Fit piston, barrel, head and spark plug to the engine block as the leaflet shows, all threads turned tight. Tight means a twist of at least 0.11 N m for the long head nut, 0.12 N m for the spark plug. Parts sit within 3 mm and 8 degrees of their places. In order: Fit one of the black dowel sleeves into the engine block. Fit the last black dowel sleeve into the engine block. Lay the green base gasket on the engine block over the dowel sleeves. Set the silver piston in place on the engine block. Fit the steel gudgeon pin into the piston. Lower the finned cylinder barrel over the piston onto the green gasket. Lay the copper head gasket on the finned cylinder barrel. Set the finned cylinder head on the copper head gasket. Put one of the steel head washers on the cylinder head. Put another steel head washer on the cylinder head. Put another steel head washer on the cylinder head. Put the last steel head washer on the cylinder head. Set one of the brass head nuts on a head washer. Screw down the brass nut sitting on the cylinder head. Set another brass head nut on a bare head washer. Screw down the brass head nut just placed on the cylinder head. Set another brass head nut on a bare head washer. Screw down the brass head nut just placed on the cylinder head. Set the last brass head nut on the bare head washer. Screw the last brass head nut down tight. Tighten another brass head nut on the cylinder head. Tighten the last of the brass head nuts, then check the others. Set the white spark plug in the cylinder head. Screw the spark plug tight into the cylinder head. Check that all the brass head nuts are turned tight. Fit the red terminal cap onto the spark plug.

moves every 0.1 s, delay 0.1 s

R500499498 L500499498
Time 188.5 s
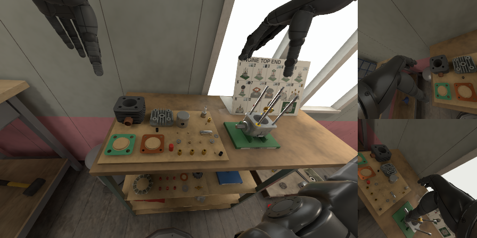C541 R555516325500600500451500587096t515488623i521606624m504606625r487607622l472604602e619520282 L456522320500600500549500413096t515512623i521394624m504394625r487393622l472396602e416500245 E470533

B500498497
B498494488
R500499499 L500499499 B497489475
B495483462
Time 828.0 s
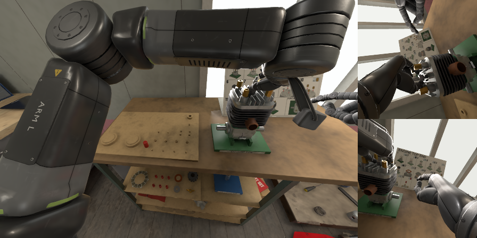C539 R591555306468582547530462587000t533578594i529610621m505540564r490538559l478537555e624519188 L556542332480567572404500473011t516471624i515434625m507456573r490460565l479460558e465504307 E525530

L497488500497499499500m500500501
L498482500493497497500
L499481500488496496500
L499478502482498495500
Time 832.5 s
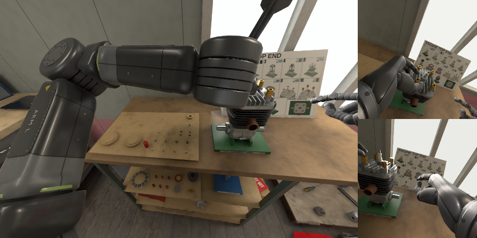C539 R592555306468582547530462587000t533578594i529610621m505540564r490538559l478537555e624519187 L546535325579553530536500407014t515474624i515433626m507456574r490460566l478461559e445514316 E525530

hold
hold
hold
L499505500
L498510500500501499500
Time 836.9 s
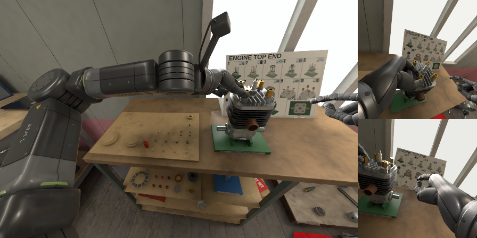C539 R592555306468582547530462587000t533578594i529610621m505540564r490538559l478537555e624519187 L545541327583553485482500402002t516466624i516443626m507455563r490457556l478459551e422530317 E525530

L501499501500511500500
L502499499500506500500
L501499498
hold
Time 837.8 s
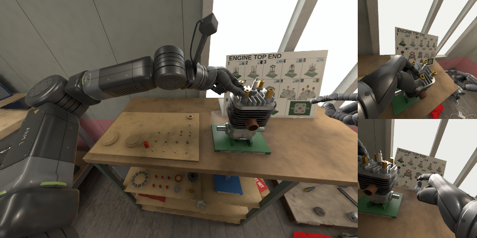C539 R592555306468582547530462587000t533578594i529610621m505540564r490538559l478537555e624519187 L544540327581553474469500405001t514465623i516443626m507455563r490457556l478459551e420532317 E525530

Lt500502500i500498500
Lt500503500i499498500
Lt501509501i499491500m500502503r500500503l500501503
Lm500501503r500501503
Lt501505501m499501507r500502507l501502506
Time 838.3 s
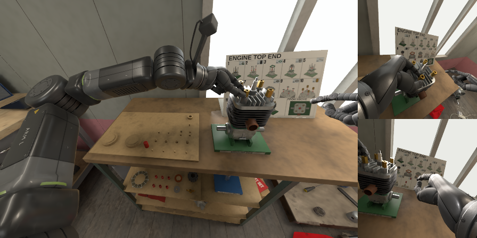C539 R592556306468582547530462587000t533578594i529610621m505540564r490538559l478537555e624519187 L544541327580553474469500405009t514471624i515437626m507456565r490458557l478459553e420532317 E525530

Lr500501504
Ll500500503
Lm500500502r500500502l501500502
Lm500500502
L499499499500498500500m500500502r500500502
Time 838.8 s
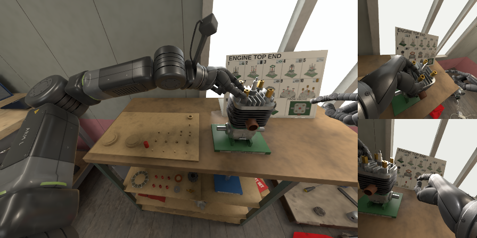C539 R592556306468582547530462587000t533578594i529610621m505540564r490538559l478537555e624519187 L544541328580553474469500405014t515474624i515432626m506457571r490459563l478461558e420532317 E525530

L499499498500494500500m500500502r500500502l500500501
L500499495500488500500m500500502
L501499494500482500500m500499502e513487501
L501499494500480499500
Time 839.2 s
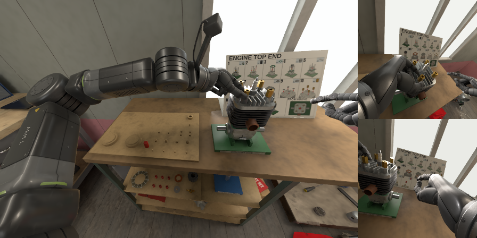C539 R592555306468582547530462587000t533578594i529610621m505540564r490538559l478537555e624519187 L545541327583553483480500402014t515474624i515432626m506457573r490459565l478461559e422531317 E525530

L502499494500480499500
L501499495500482500500
L501498496500486500500
L500499497500491500500
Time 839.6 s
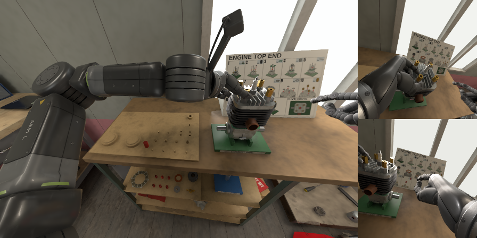C539 R592555306468582547530462587000t533578594i529610621m505540564r490538559l478537555e624519187 L545540326585553505506500400014t515474624i515432626m506456574r490459565l478461559e430525318 E525530

L499499498
hold
hold
L498499500t500495500i500507500
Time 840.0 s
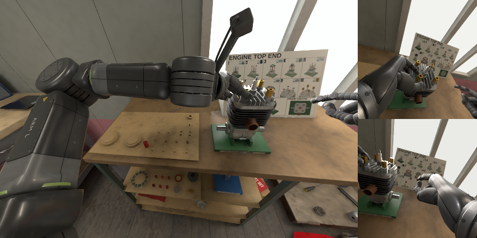C539 R592555306468582547530462587000t533578594i529610621m505540564r490538559l478537555e624519187 L545540326584553510512500401014t515474624i515432626m506456574r490459565l478461559e433523318 E525530

L497499500
Lt500495500i501507500
L498499500t500496500i501507500
Lt500496500i501507500
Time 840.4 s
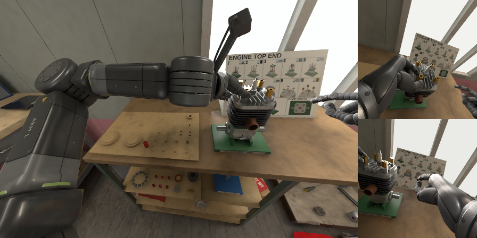C539 R592555306468582547530462587000t533578594i529610621m505540564r490538559l478537555e624519187 L545540326584553510511500401006t515468624i516439626m506456574r490459565l478461559e433523318 E525530

Lt500496500i500502499
Lt500496499i501508498
Lt501487496i502516494m500500497r500500498l501500498
Lt502480492i504524490r500500497
Lt503478491i505526488m500500497l501500497
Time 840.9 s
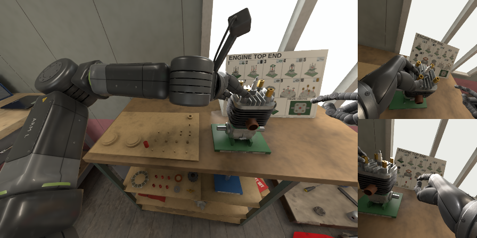C539 R592555306468582547530462587000t533578594i529610621m505540564r490538559l478537555e624519187 L545540326584553510512500401002t515466624i516442626m506456573r490459564l479461558e433523318 E525530

Li504525489m500500497r500500497
Lm500500497r500500497l501500498
Lm500500497l501499498
Lm500500497r500499497l500500498
Lm500500497l500500498
L499498499500502500500
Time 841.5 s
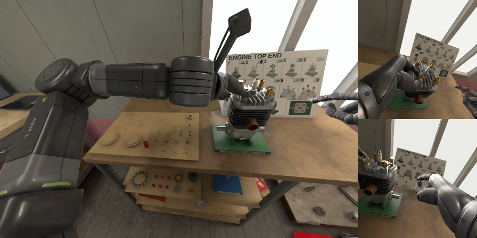C539 R591555306468582547530462587000t533578594i529610621m505540564r490538559l478537555e624519187 L545540326584553510512500401001t515465624i517443626m506456567r490459559l479460554e433523318 E525530

L499498500500506500500m500500497r500499498l500499498
L499498501500510500500
L499498502500514500500e481507498
L499498502500514500500m500499498r500499498l500499499
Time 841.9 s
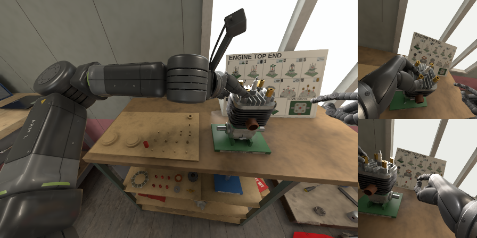C539 R591555306468582547530462587000t533578594i529610621m505540564r490538559l478537555e624519187 L545540326585553502502500400001t516466624i517443626m506456564r490458557l478460552e428526318 E525530

L499498501500511499500
L499498500501507499500
hold
hold
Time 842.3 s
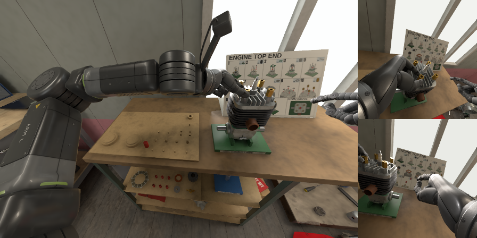C539 R592555306468582547530462587000t533578594i529610621m505540564r490538559l478537555e624519187 L545541326584553491489500401002t516466624i517443626m506455562r490457556l478459551e425527317 E525530

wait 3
L499497498
hold
hold
L499497499500505500500
L500497500500510500500
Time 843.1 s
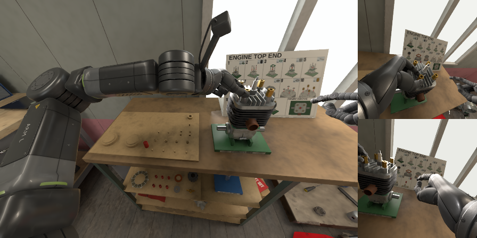C539 R591555306468582547530462587000t533578594i529610621m505540564r490538559l478537555e624519187 L545540326584553491489500401002t516466624i517443626m506455562r490457556l478459551e425528317 E525530

L500498500500512500500
L499498500500510500500
L499498500500506499500
hold
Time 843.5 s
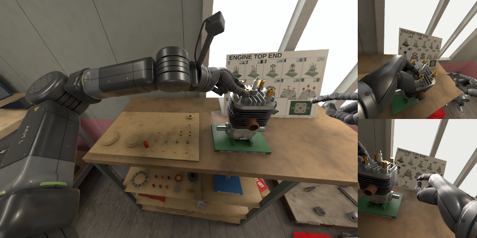C539 R591555306468582547530462587000t533578594i529610621m505540564r490538559l478537555e624519187 L545540326582553479475500403002t516466624i517443626m506455562r490457556l478459551e422530317 E525530

hold
L500498499500505500500
L500498500500510500500
L501498500500511500500
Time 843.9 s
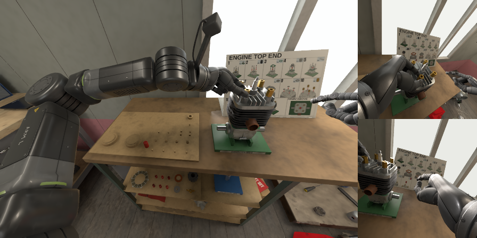C539 R591555306468582547530462587000t533578594i529610621m505540564r490538559l478537555e624519187 L545540327582553477472500404002t516466624i517443626m506455562r490457556l478459551e421531317 E525530

L501498500500510500500
L502498498500507500500
hold
Lt505482493
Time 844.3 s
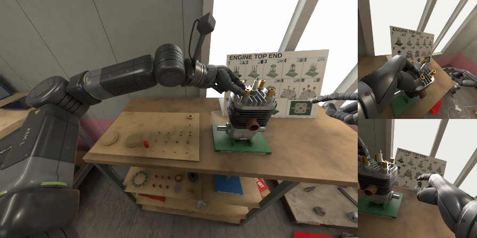C539 R592555306468582547530462587000t533578594i529610621m505540564r490538559l478537555e625519187 L545540327578553466460500408000t513462623i517445626m506455562r490457556l478459551e420532317 E525530

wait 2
L500498498t503491497i501512495
L499498499t500499500i500500501
Lt500501500i500499500
L499499499t501502500i501499500
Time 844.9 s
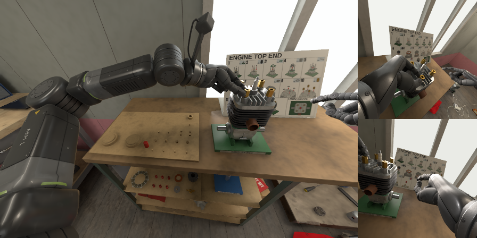C539 R591555306468582547530462587000t533578594i529610621m505540564r490538559l478537555e624519187 L544540327578553466459501409000t513463623i516443627m506455562r490457556l478459551e420533317 E525530

Lt501502500i501499499
Lt501503500i500494500
Lt501510500i499487497m500501504r500501504l500500502
Lt501511501i498484496m500502507r500501503l500501503
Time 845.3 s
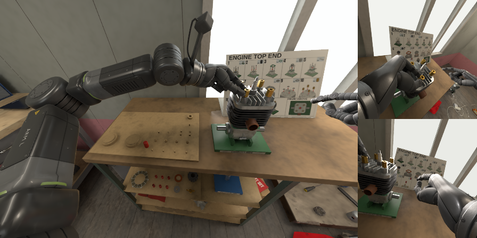C539 R592555306468582547530462587000t533578594i529610621m505540564r490538559l478537555e624519187 L544540328578553466459501409002t513466623i517443627m506455562r490457556l478459551e420533317 E525530

Lt501507501i498490497m500501508r500502506l501502506
Lt501501501i499497500r500501504
Li500502501m500500505l500500503
Li500503501m500500502r500500502l500500502
